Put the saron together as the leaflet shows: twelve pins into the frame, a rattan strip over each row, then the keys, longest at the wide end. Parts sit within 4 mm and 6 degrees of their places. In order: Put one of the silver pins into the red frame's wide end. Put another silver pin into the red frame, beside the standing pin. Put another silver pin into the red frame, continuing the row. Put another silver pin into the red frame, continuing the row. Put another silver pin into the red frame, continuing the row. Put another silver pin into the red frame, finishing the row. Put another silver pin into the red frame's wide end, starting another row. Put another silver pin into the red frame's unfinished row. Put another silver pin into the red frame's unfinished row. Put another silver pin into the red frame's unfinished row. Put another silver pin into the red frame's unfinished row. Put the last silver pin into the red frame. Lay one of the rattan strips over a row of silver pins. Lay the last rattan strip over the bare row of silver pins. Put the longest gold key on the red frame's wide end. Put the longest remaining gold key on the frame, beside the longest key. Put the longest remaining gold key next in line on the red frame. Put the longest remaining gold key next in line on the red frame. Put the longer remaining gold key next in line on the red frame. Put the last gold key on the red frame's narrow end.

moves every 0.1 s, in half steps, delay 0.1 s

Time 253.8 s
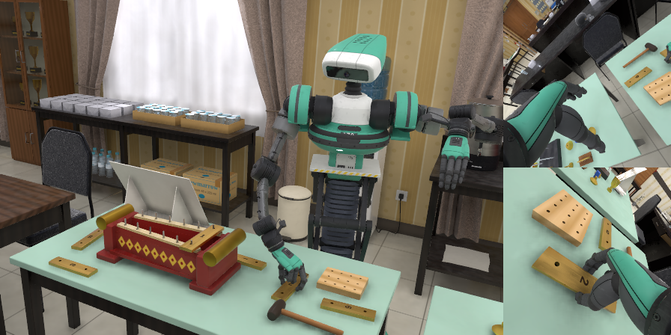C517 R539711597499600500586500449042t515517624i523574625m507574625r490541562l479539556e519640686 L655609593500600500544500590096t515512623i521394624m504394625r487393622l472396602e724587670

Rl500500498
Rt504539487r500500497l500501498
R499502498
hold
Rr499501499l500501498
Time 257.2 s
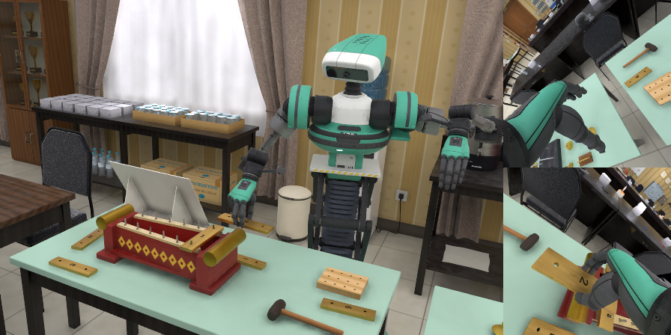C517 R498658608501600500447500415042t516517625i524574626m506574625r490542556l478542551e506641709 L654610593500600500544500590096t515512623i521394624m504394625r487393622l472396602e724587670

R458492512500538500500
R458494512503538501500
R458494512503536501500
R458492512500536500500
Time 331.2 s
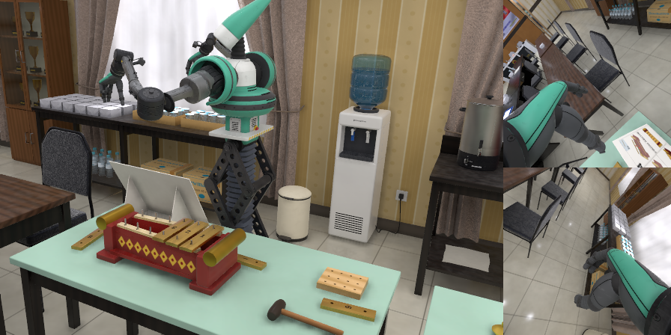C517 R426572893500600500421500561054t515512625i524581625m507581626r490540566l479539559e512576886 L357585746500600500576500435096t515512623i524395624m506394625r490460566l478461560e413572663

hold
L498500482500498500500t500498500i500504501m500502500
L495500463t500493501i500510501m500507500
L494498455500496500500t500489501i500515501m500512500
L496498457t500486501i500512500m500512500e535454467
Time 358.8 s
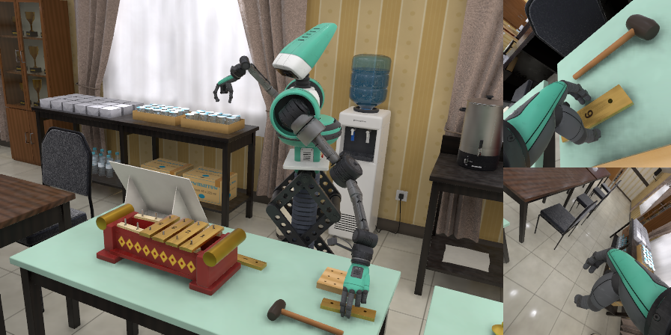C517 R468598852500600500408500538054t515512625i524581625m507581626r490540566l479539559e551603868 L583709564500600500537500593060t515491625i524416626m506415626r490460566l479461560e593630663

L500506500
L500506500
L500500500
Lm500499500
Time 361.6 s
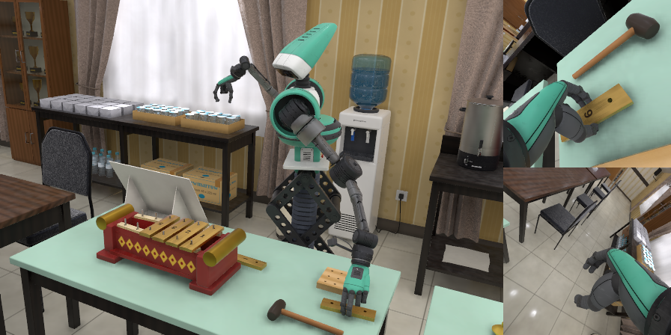C517 R468598852500600500408500538054t515512625i524581625m507581626r490540566l479539559e551603868 L583710564500600500537500593038t515480624i524427625m506427625r490460559l479460554e593630663

L471442510498508499500
L449434524500512500500r500499498l500499498
L427436531500516500500
L412444536500520500500
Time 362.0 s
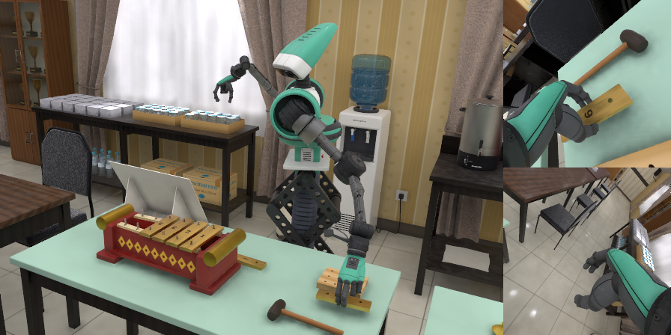C517 R468597852500600500408500538054t515512625i524581625m507581626r490540566l479539559e551603868 L578700567500600500542500591038t515480624i524427625m506427625r490459557l478459552e598627667

L407450538499522502500t503463487r499498499
L407450538499522502500
L409450539502522501500
L406448540502522501500
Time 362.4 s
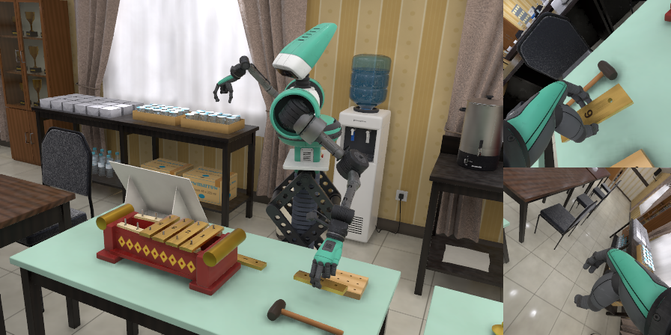C517 R468597852500600500408500538054t515512625i524581625m507581626r490540566l479539559e551603868 L559690575500600499555500584038t515480624i524427625m506427625r490457555l478458551e601625671

L407448538500522500500
L407450538500522500500
L409450539501520503500
L408450541501520503500
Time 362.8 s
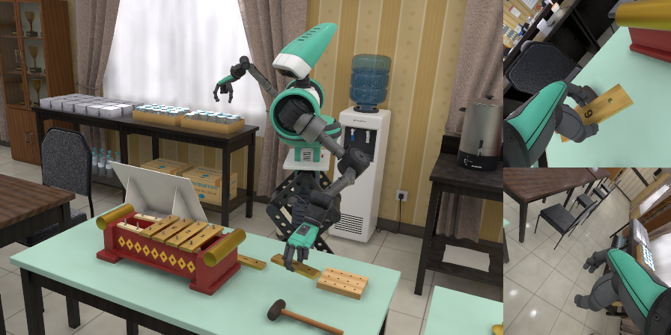C517 R468598852500600500408500538054t515512625i524581625m507581626r490540566l479539559e551603868 L539681583501600500568500574038t515480624i524427625m506427625r489457555l478458551e601624670

L409450539500522500500
L409448539500522500500
L409450539502522501500
L408452541502522501500e470508459
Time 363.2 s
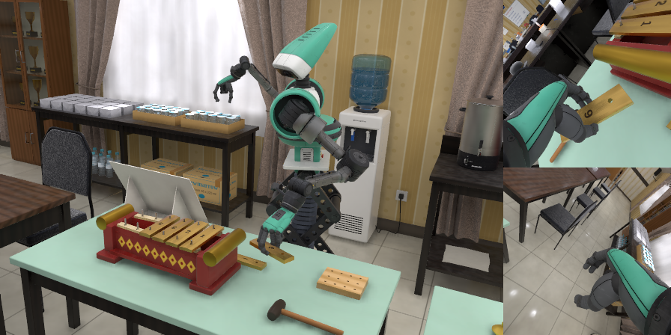C517 R468598852500600500408500538054t515512625i524581625m507581626r490540566l479539559e551603868 L520672591501600500578500562038t515480624i524427625m506427625r489457555l478458551e599623664

L406456540500522500500e455528466
L404460541499522502500e447530464
L404466541499524502500
L403472543502524501500
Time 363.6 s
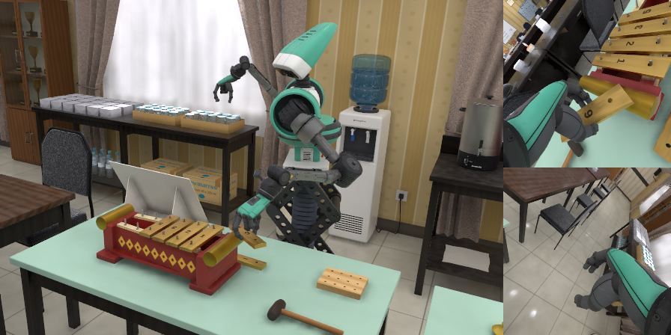C517 R468597852500600500408500538054t515512625i524581625m507581626r490540566l479539559e551603868 L499664599500600500587500549038t515480624i524427625m506427625r489457555l478458551e590628656

L401478543502524501500
L401486543500526500500
L403490543499526502500
L403492543499526502500
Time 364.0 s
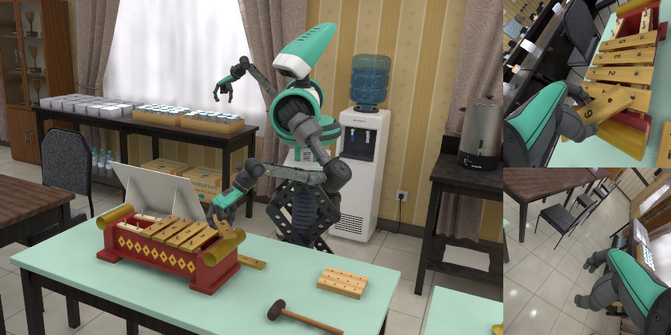C517 R468598852500600500408500538054t515512625i524581625m507581626r490540566l479539559e551603868 L478661608501600500595499532038t515480624i524427625m506427625r489457555l478458551e578628645

L401492543499526502500
L401492543499526502500
L401492543499526502500
L401492544501526503500
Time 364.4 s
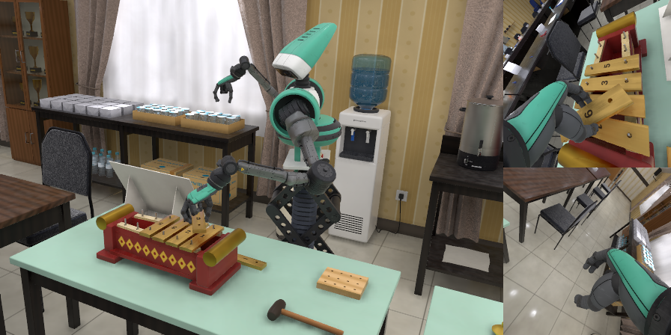C517 R468598852500600500408500538054t515512625i524581625m507581626r490540566l479539559e551603868 L457661617501600500599499513038t515480624i524427625m506427625r489457555l478458551e562627635

L401492544501528503500
L401492544499532502500
L401490543499534502500
L404490541501534503500
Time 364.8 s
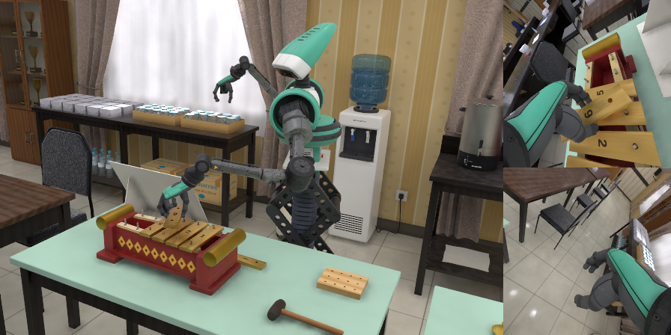C517 R468598852500600500408500538054t515512625i524581625m507581626r490540566l479539559e551603868 L436661627501600500600499491038t515480624i524427625m506427625r489457555l478458551e542621629

L410490537501534503500
L418492532500534504500
L430494530500530504500
L444502526501524503500
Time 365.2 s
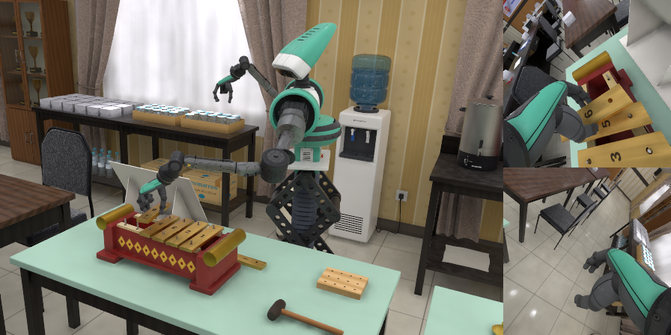C517 R468598852500600500408500538054t515512625i524581625m507581626r490540566l479539559e551603868 L417661634502600500594498466038t515480624i524427625m506427625r489457555l478458551e521615630

L465514519501516503500
L485520512
L498510506
hold
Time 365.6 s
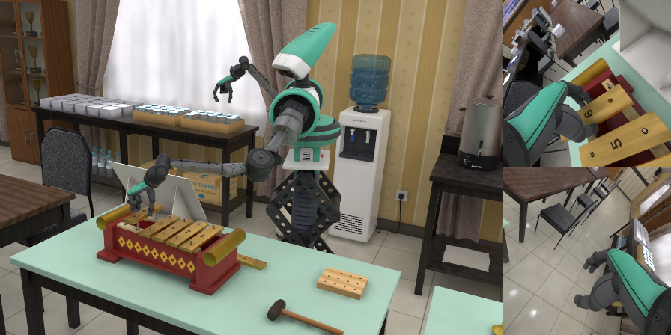C517 R468598852500600500408500538054t515512625i524581625m507581626r490540566l479539559e551603868 L408665638501600500589499455038t515480624i524427625m506427625r489457555l478458551e511618636

hold
hold
hold
hold
L501490503
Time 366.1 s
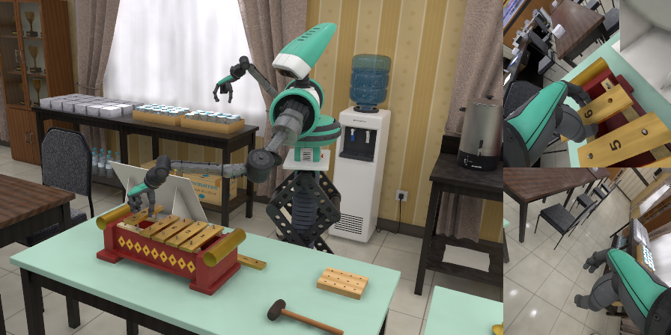C517 R468598852500600500408500538054t515512625i524581625m507581626r490540566l479539559e551603868 L408666638500600500589500455038t515480624i524427625m506427625r489457555l478458551e511618636

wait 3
L503492503
L506494507497500501500
L507494509496500500500
L509496510496500500500
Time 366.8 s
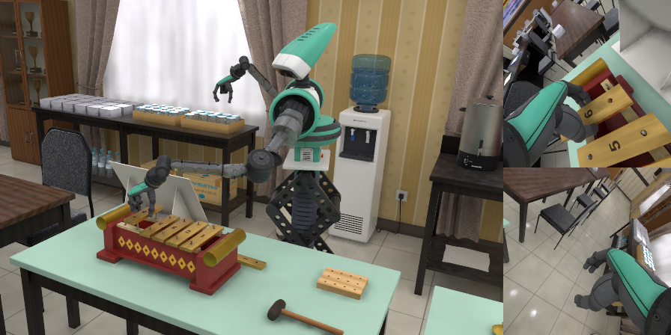C517 R468598852500600500408500538054t515512625i524581625m507581626r490540566l479539559e551603868 L408666639500600500589500455038t515480624i524427625m506427625r489457555l478458551e512618636

L509496510496500500500
L508498507
L506496507496500499500
L504496506
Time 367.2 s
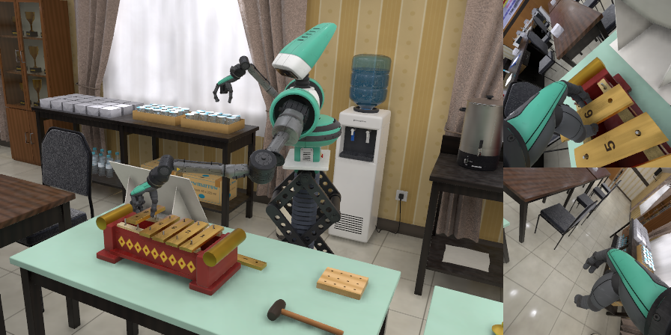C517 R468598852500600500408500538054t515512625i524581625m507581626r490540566l479539559e551603868 L410667640500600497589498455038t515480624i524427625m506427625r489457555l478458551e514618635

L503496503
L501498503
L502498501
L502498501
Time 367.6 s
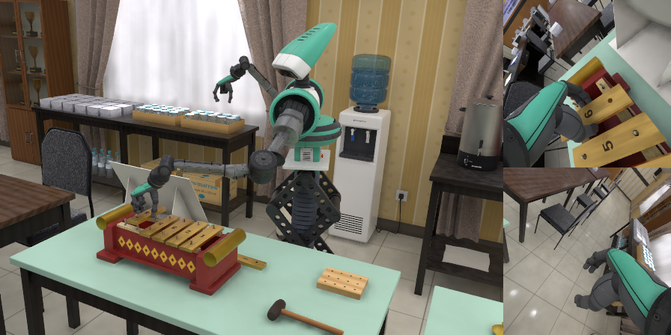C517 R468598852500600500408500538054t515512625i524581625m507581626r490540566l479539559e551603868 L410667641501600495589497455038t515480624i524427625m506427625r489457555l478458551e514618635

L502498501499498502500
L501498503
L502500501
L500500500499500497500
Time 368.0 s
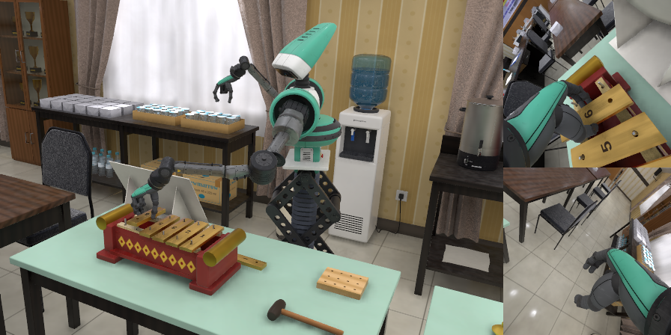C517 R468598852500600500408500538054t515512625i524581625m507581626r490540566l479539559e551603868 L410669641500600495590498456038t515480624i524427625m506427625r489457555l478458551e514619635

L499502502498500495500
L499502502498500495500
L501502503498500495500
L501502503496500494500
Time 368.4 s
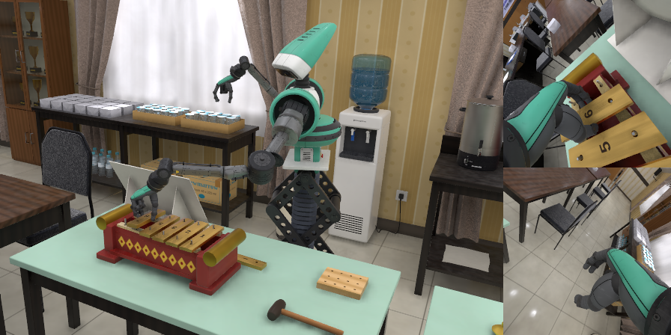C517 R468598852500600500408500538054t515512625i524581625m507581626r490540566l479539559e551603868 L410671641503600494590495456038t515480624i524427625m506427625r489457555l478458551e513619636

L499502502496500494500
L499502502
L501500503499500497500
hold
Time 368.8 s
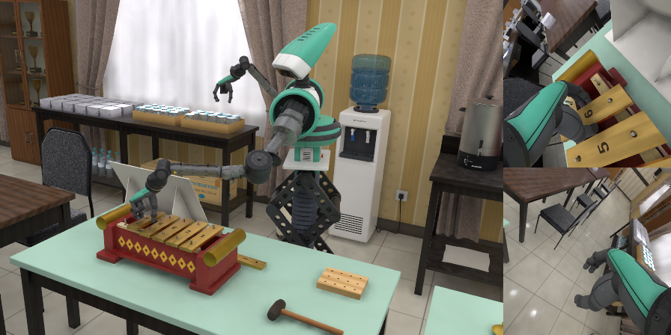C517 R468598852500600500408500538054t515512625i524581625m507581626r490540566l479539559e551603868 L410673641507599492589490456038t515480624i524427625m506427625r489457555l478458551e510619638

hold
Lt503464488m500517494
L502498501t501482496i499510498m500509498
Lt500501500i500499500m499500500
Lm499499500
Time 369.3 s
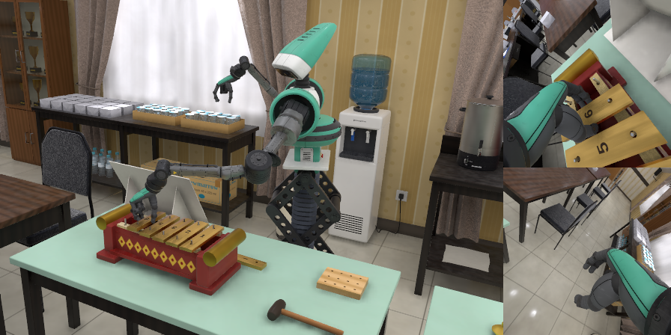C517 R468598852500600500408500538054t515512625i524581625m507581626r490540566l479539559e551603868 L410674641508599492589489456038t515481624i524427625m506427625r489457555l478458551e510620638

L502492501t500501500i500498500m500498500
L502482501t500501500i500498500m500498500
L501468496i500498500m500498500
L501460479500490500500t500507500i500493500m500493500r500501502l500501501
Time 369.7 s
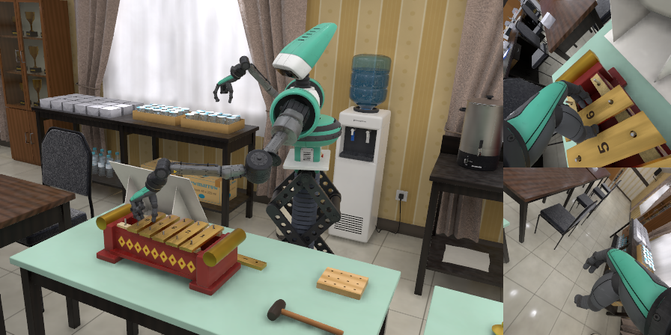C517 R468598852500600500408500538054t515512625i524581625m507581626r490540566l479539559e551603868 L410672641507599492589490456043t515483625i524425625m506425625r489457555l478458551e510619638

L502462460501480503500t500508500i500491500m501491500r500502506l501502505
L502478443501472503500i500493500m501494500r500502504l500501504
L506492432502466501500t500503500r501503504l501501506
L525500432502464501500r501502504
